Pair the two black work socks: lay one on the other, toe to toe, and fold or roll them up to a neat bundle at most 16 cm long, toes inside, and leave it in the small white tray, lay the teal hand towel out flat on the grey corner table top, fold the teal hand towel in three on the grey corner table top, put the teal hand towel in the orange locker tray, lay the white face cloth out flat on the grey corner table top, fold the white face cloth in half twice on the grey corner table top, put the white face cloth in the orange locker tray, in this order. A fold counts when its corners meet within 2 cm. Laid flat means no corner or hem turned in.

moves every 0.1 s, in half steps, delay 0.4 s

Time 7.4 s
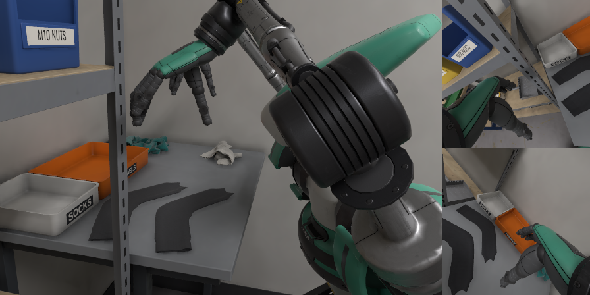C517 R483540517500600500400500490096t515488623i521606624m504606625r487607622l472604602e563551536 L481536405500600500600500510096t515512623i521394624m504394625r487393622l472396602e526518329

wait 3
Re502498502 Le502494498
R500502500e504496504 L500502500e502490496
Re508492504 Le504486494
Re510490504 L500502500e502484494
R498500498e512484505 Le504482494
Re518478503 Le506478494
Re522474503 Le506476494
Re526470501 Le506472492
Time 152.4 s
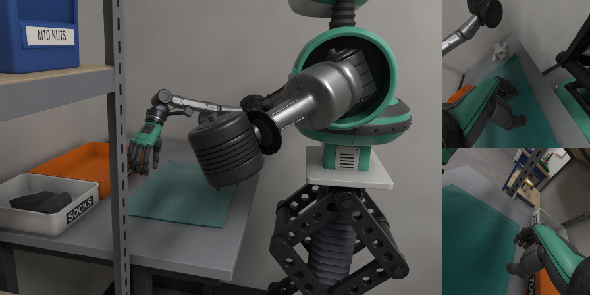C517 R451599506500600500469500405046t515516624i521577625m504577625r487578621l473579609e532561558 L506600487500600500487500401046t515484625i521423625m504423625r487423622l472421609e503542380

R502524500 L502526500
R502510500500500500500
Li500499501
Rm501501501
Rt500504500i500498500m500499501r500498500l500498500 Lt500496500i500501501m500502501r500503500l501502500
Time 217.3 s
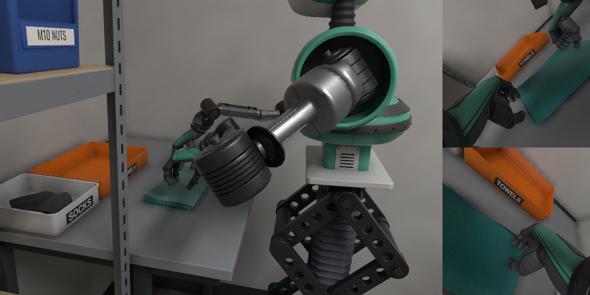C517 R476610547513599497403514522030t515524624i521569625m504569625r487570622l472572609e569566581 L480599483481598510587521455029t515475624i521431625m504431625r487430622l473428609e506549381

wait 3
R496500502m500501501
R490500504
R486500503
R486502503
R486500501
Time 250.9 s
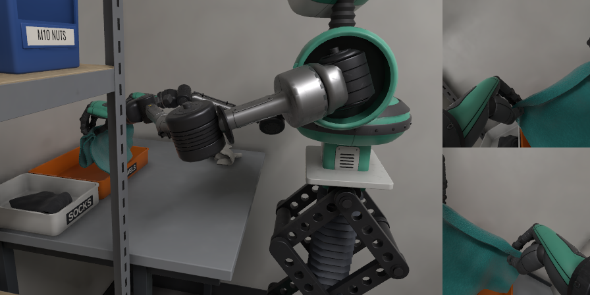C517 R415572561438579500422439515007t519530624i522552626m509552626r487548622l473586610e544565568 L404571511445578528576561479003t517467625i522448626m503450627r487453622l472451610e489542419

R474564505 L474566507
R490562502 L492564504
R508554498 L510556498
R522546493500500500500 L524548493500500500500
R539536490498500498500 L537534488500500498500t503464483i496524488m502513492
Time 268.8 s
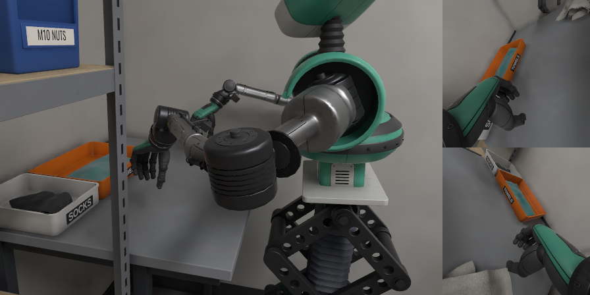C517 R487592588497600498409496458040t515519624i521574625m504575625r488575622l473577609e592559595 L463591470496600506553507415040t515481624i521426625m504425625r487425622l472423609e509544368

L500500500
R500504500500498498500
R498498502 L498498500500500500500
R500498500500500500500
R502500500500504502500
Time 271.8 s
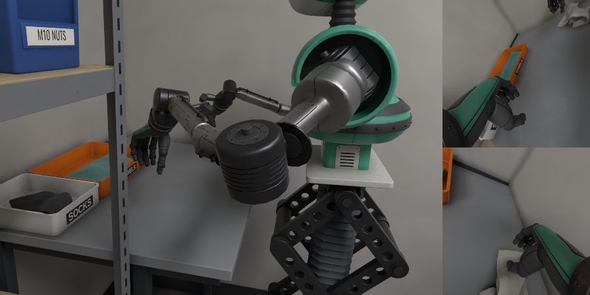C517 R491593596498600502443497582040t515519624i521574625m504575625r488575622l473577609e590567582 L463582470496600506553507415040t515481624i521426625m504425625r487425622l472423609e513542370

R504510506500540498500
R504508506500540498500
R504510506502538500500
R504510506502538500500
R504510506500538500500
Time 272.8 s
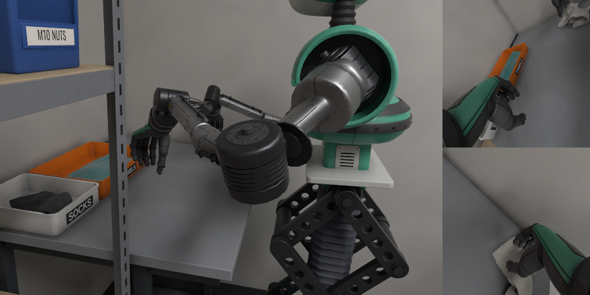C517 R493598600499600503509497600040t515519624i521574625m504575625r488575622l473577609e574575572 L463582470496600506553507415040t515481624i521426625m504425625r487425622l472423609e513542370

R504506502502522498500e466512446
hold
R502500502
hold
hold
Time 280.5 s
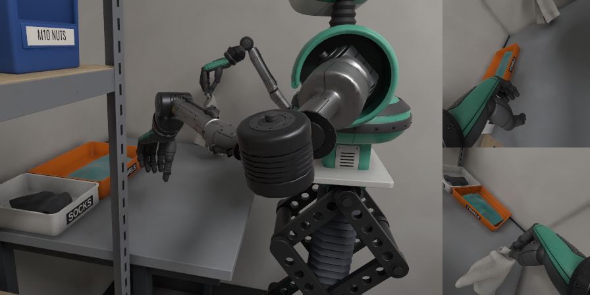C517 R491546582485599500401485495000t519541625i522554627m506549626r488547622l472549610e575567581 L469583460498600504544505410040t515481624i521426625m504425625r487425622l472423609e520536362

R483470429498460504500 L509502488
R481470429498460504500e462474506 L509502488500504500500
R482474423498462502500e465468510 L509502488500506500500
R482478419500466502500 L509502488500506498500
R480482407498472502500 L509502488500506498500
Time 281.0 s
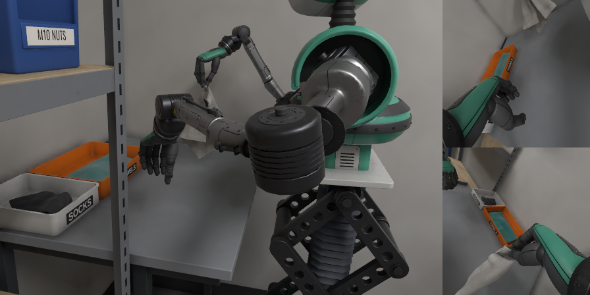C517 R488538566485599495408485464000t519541625i522554627m506549626r488547622l472549610e569561586 L470583458498600504540505408040t515481624i521426625m504425625r487425622l472423609e522534360

R475486395498480500500 L509502486500506500500
R473492387500486498500 L509502488500506500500
R473496385502488500500 L509502488500504500500
R473498385500490500500 L508502490500504500500
R473498385500490500500 L510502490500506500500
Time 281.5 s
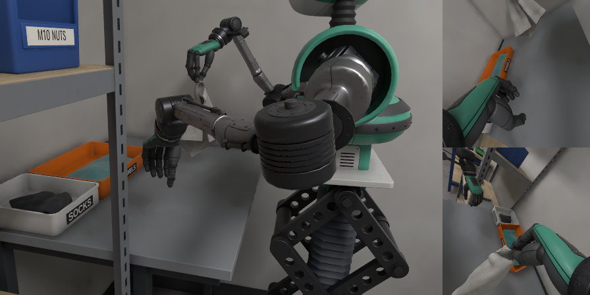C517 R484533545487599490422483439000t520541625i522554627m506548626r488547622l472549610e558554586 L473584455499600504536505407040t515481624i521426625m504425625r487425622l472423609e524531358

R473500383500490498500 L511502488500506500500
R473500383502488500500e435490435 L511502488500506500500
R478500403500490500500 L508502490
R488498447
L502500500500502498500
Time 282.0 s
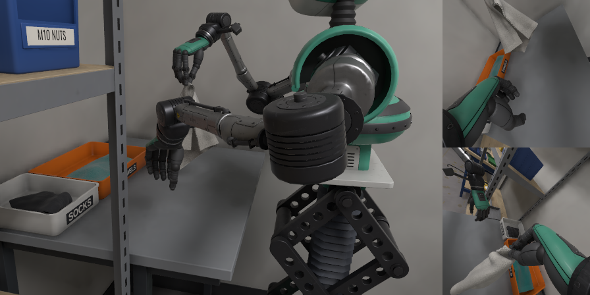C517 R477533517489599490429486431000t520541625i522554627m506548625r488547622l472549610e541551577 L475585452498600504531505405040t515481624i521426625m504425625r487425622l472423609e527529357

hold
L500498502500500500500
R500500500
hold
hold
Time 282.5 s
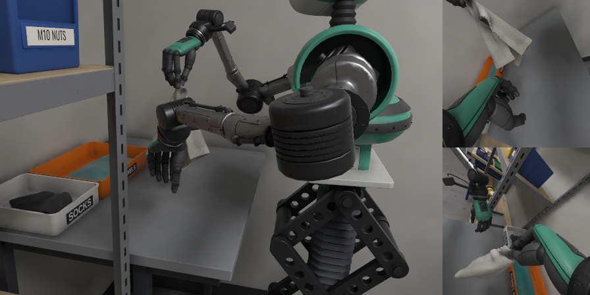C517 R473532501491599490432486428000t520541625i522554627m506548625r488547622l472549610e530549567 L476585450499600505529505404040t515481624i521426625m504425625r487425622l472423609e528527355

hold
hold
hold
hold
hold
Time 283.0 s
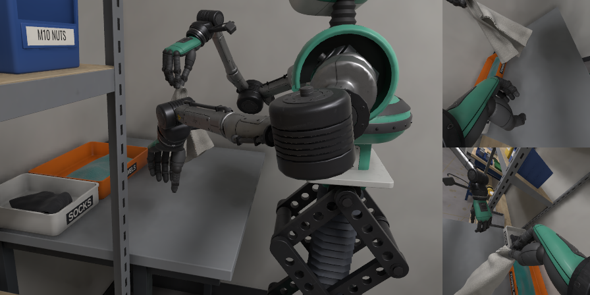C517 R473533501490599490432486428000t520541625i522554627m506548625r488547622l472549610e530550567 L476585450499600505529505404040t515481624i521426625m504425625r487425622l472423609e528527355

hold
hold
hold
hold
hold
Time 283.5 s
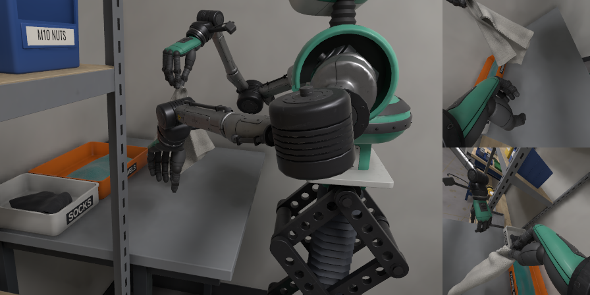C517 R473533501490599490432486428000t520541625i522554627m506548625r488547622l472549610e530550567 L476585450499600505529505404040t515481624i521426625m504425625r487425622l472423609e528527355

hold
hold
hold
hold
hold
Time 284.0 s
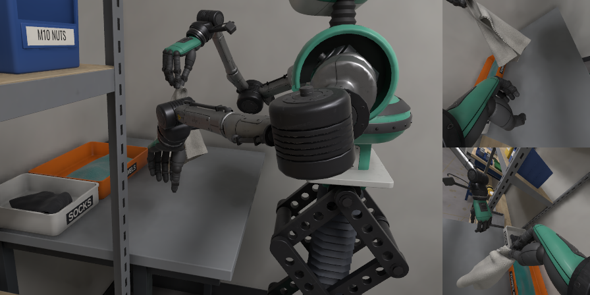C517 R473533501490599490432486428000t520541625i522554627m506548625r488547622l472549610e530550567 L476585450499600505529505404040t515481624i521426625m504425625r487425622l472423609e528527356

hold
hold
hold
hold
hold
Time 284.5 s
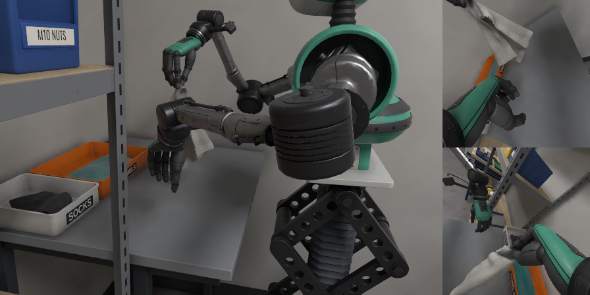C517 R473533501490599490432486428000t520541625i522554627m506548625r488547622l472549610e530550567 L476585450499600505529505404040t515481624i521426625m504425625r487425622l472423609e528527356

hold
hold
hold
hold
hold
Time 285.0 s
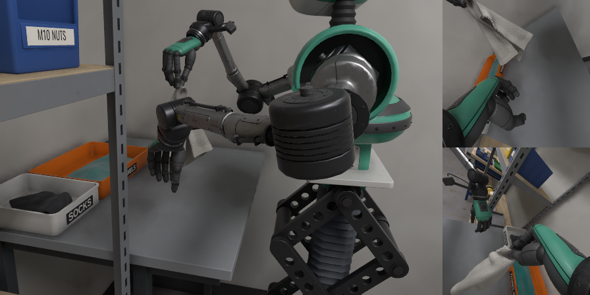C517 R473533501490599490432486428000t520541625i522554627m506548625r488547622l472549610e530550567 L476585450499600505529505404040t515481624i521426625m504425625r487425622l472423609e528527356

hold
hold
hold
hold
hold
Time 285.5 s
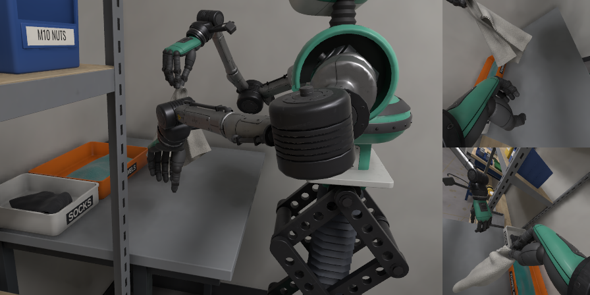C517 R473533501490599490432486428000t520541625i522554627m506548625r488547622l472549610e530550567 L476585450499600505529505404040t515481624i521426625m504425625r487425622l472423609e528527356

hold
hold
hold
hold
hold
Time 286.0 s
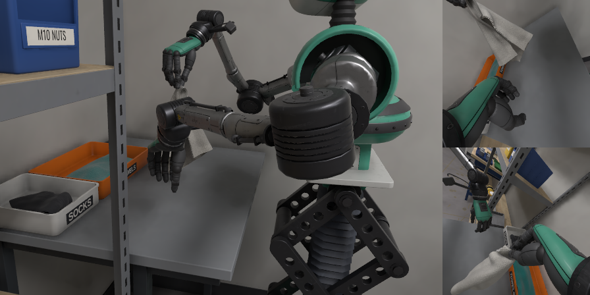C517 R473533501490599490432486428000t520541625i522554627m506548625r488547622l472549610e530550567 L476585450499600505529505404040t515481624i521426625m504425625r487425622l472423609e528527355

hold
hold
hold
hold
hold
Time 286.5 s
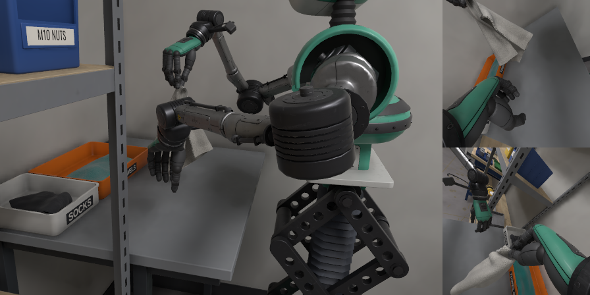C517 R473533501490599490432486428000t520541625i522554627m506548625r488547622l472549610e530550567 L476585450499600505529505404040t515481624i521426625m504425625r487425622l472423609e528527356

hold
hold
hold
hold
hold
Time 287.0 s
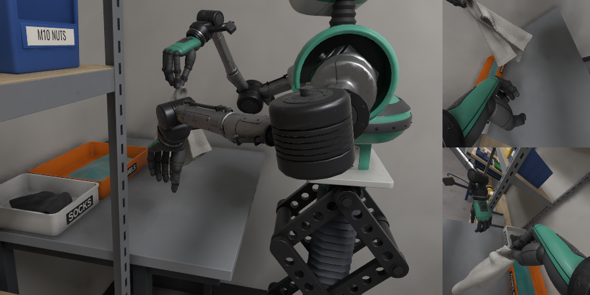C517 R473533501490599490432486428000t520541625i522554627m506548625r488547622l472549610e530550567 L476585450499600505529505404040t515481624i521426625m504425625r487425622l472423609e528527356

hold
hold
hold
hold
hold
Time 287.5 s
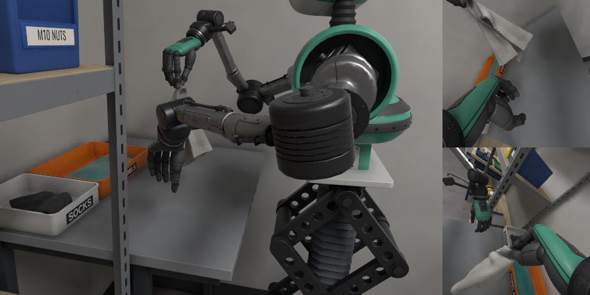C517 R473533501490599490432486428000t520541625i522554627m506548625r488547622l472549610e530550567 L476585450499600505529505404040t515481624i521426625m504425625r487425622l472423609e528527355

hold
hold
hold
hold
hold
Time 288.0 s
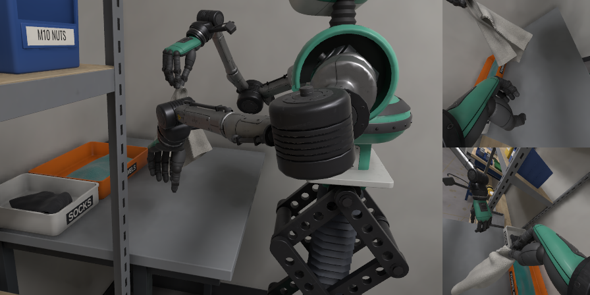C517 R473533501490599490432486428000t520541625i522554627m506548625r488547622l472549610e530550567 L476585450499600505529505404040t515481624i521426625m504425625r487425622l472423609e528527356

hold
hold
hold
hold
hold
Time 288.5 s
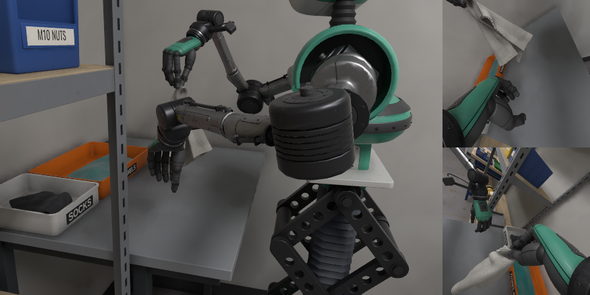C517 R473533501490599490432486428000t520541625i522554627m506548625r488547622l472549610e530550567 L476585450499600505529505404040t515481624i521426625m504425625r487425622l472423609e528527356

hold
hold
R490502500500484500500
R478504497500468500500
R472506497500458500500
R474506497500458500500
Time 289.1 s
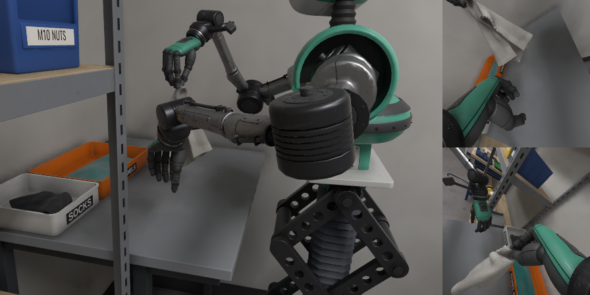C517 R473533501490599490432486428000t520541625i522554627m506548625r488547622l472549610e530550567 L476585450499600505529505404040t515481624i521426625m504425625r487425622l472423609e528527356

R474506497500458500500
R474506497500460502500
R476506497500460502500
R478512495500460500500
R478524493502464500500
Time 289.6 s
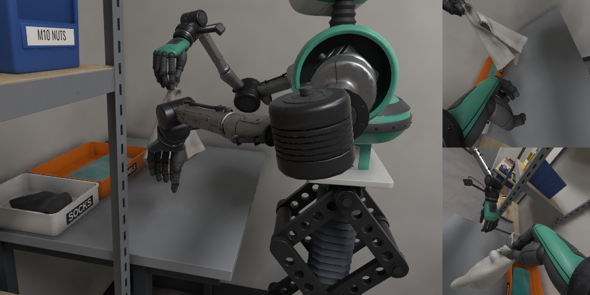C517 R467534501495599487459486410000t520542625i522554627m506548625r488547622l472549610e527547563 L476585450499600505529505404040t515481624i521426625m504425625r487425622l472423609e528527356

R478540489502472500500
R481550485504476500500e492494490
R487558487504480500500e496496498
R494562502504484500500
R505566516504488500500
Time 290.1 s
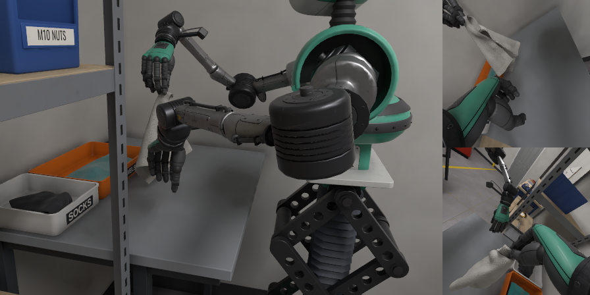C517 R461539499498599487490487401000t521542625i522555627m506547625r488547622l472549610e522543557 L476585450499600505529505404040t515481624i521426625m504425625r487425622l472423609e528527356

R518568537504492500500
R530568551504498500500
R535568560504500500500 L502500502
R535568562504502500500 L504500506
R535566562504506500500 L507502516500502500500
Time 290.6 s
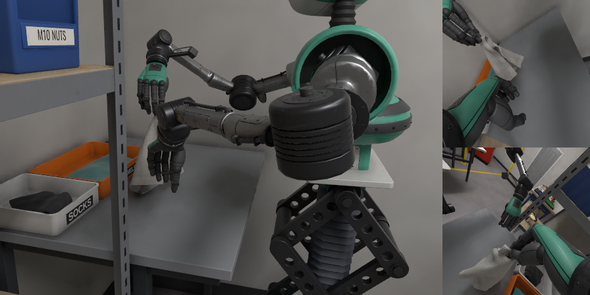C517 R461555501500600491503491400000t521542625i522555627m506547625r488547622l472549610e524547559 L476585450499600505529505404040t515481624i521426625m504425625r487425622l472423609e528527355

R537566560502510500500 L511502525
R537566560502512500500 L515502531500504500500
R539566562502512498500 L517502533
R537564564502512498500 L517504533500504500500
R537564564502512498500 L515504533
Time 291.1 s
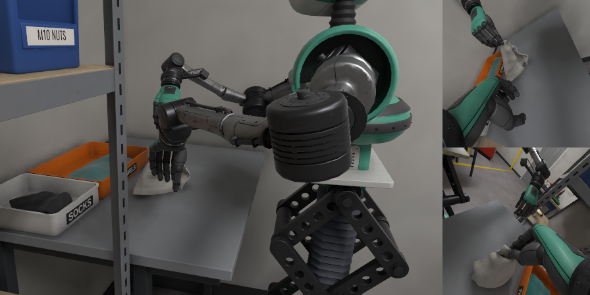C517 R470573516499600494499494400000t521542625i522555627m506547625r488547622l472549610e538557570 L477585453499600505528505404040t515481624i521426625m504425625r487425622l472423609e527529356

R537560562502516500500 L516504537500504500500
R535558560500522500500 L518506543500504500500
R535556562500524500500e577512524 L520506547500504500500
R533554562500526500500 L520506547500504500500
R533554562500526500500 L520506547500506500500
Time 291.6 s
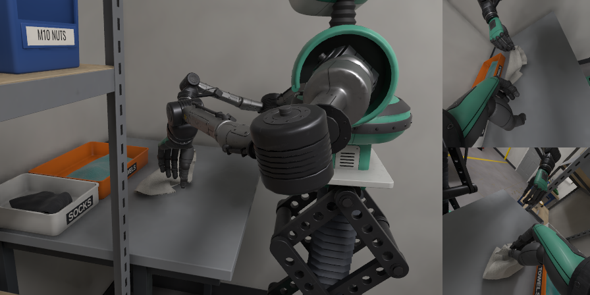C517 R478588531499600495489495401000t521542625i522555627m506547625r488547622l472549610e553562578 L481586461499600505526505403040t515481624i521426625m504425625r487425622l472423609e524533359

R531550558502524500500 L518506543
R522532539502514498500 L511504529
R509512516
hold
R500500498500500500500
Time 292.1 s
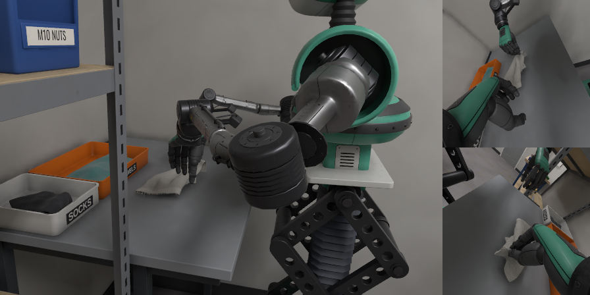C517 R487601546498600495468494405000t521542625i522555627m506547625r488547622l472549610e572564584 L486588473500600504521504402040t515481624i521426625m504425625r487425622l472423609e518542366

hold
R498498500 L502500504t500503500i500496500m500497500r500496500l500496500
R490488508500502500500 L505502528500486502500t500504500m500496500
R479480515500504500500 L508506552500470502500
R473474521500504500500 L511508569500460500500
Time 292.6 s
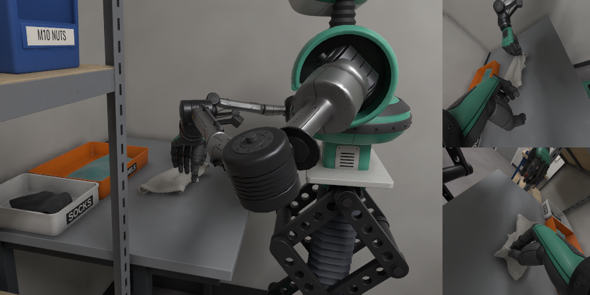C517 R489604549498600495464495407000t521542625i522555627m506548625r488547622l472549610e577563586 L487588475500600505521504402040t515481624i521426625m504425625r487425622l472423609e516544368

R473476523500504500500 L511508571502458500500
R471480523500506500500 L511508569502458502500
R469486521500508500500 L511510567502458502500
R467492519500510500500 L509510562502458504500
R465496518500510500500 L507512560502460504500e490544584
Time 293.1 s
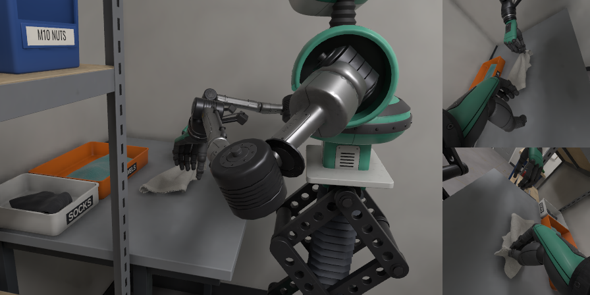C517 R485600552498600496462495408000t521542625i522555627m506548625r488547622l472549610e574562586 L488589485499600504540504409048t515485624i521422625m504422625r487422622l472419609e513551376

R463500518500510502500 L507514560502460504500e494538586
R461502520500510502500 L507514560502460504500
R461502518500512500500 L509514560502460504500
R463502518502512500500 L509516560502460504500
R463502518502512500500 L507516560502460502500
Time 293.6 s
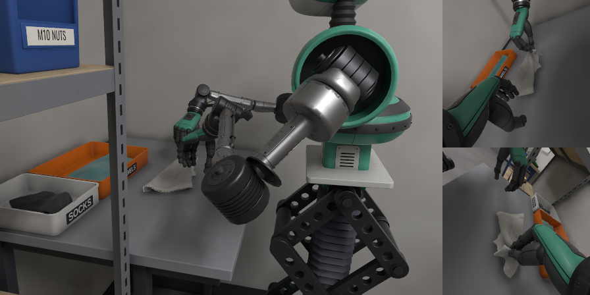C517 R475598558498600495455495411000t521542625i522555627m506548625r488547622l472549610e566562584 L490593503495600504572507431048t515485624i521422625m504422625r487422622l472419609e509566400

R465502518500510500500 L508514554502462502500
R477502513 L504508534502476502500
L503502514
L500500500500498502500
hold
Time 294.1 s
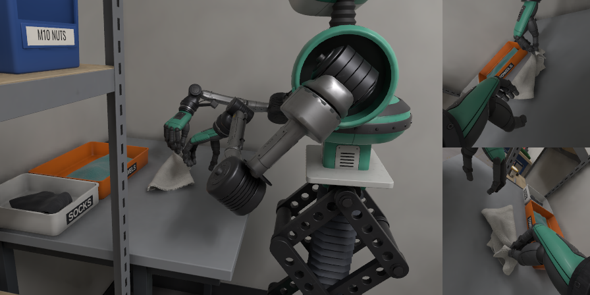C517 R466599563497600496447495415000t521542625i522555627m506548625r488547622l472549610e561561582 L492596517492600504590509457048t515485624i521422625m504422625r487422622l472419609e511573419

R500498500
hold
hold
L500500500
R500500500 L498500500
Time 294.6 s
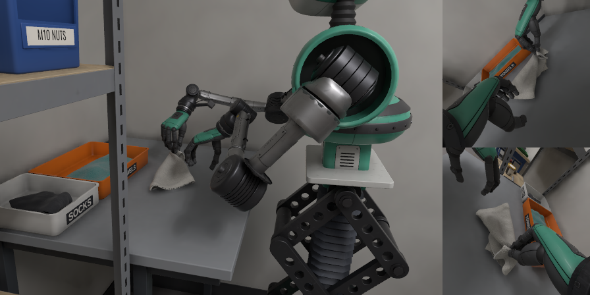C517 R465599564497600496446495416000t521542625i522555627m506548625r488547622l472549610e558561581 L492597520490599504593510464048t515485624i521422625m504422625r487422622l472419609e513574426

hold
hold
hold
R501462486500502502500 L498492466500512498500
R503424472498502502500 L493484432500526498500e484486411
R506402462498500502500 L490478411500532498500e483476385
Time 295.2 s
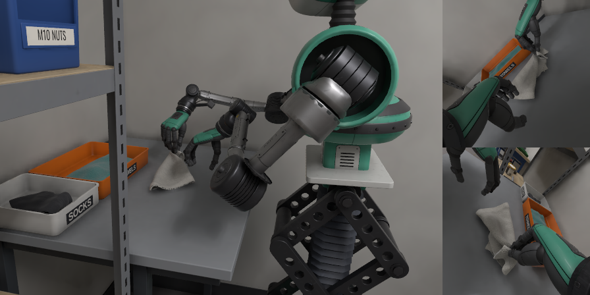C517 R464599564497600496446495416000t521542625i522555627m506548625r488547622l472549610e558561581 L492597520490599504593510464048t515485624i521422625m504422625r487422622l472419609e513574426

R506404460498500502500 L492476410498532500500e491468385
R506406462498500502500 L492478414498532498500
R506408462496500502500 L490480415498530498500
R504410454 L490482419500530498500
R505408444496500502500 L490482423500532500500
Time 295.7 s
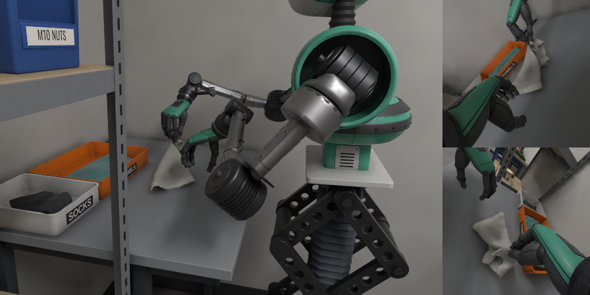C517 R465585558496600495445493416000t521542625i522555627m506548625r488547622l472549610e558559583 L491594507492600505586509449048t515485624i521422625m504422625r487422622l472419609e511572412

R505408436496500502500 L487484425500532500500
R505408432496500502500 L487484427500532500500
R503410432496500502500 L487486429502532500500
R503412432496500502500 L487486429502532500500
R505418428496500502500 L487486429500532500500
